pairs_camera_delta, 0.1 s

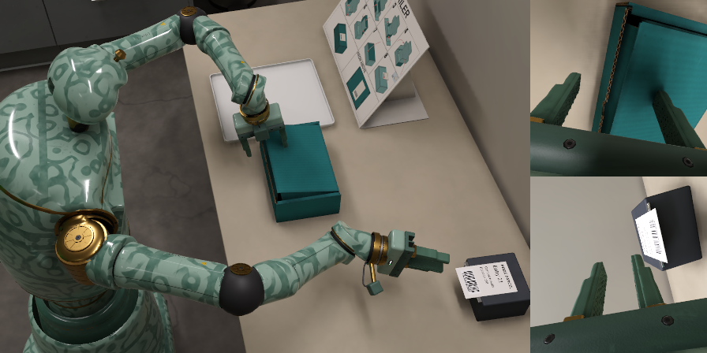R 366 180 1552, 98 21 5, -16 58 80, 29. L 3 -74 1814, 19 58 79, 97 -25 -5, 80. Base. Camera 1483, -2 -62 -79

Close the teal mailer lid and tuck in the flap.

R: position x=+17 y=+13 z=-9 rotation rx=-0.1 ry=-1.4 rz=+2.3 | L: position x=-3 y=+4 z=+5 rotation rx=-1.7 ry=-6.3 rz=+5.0 grip=+2 | base forward=+0 left=+0 turn_left=+0.0
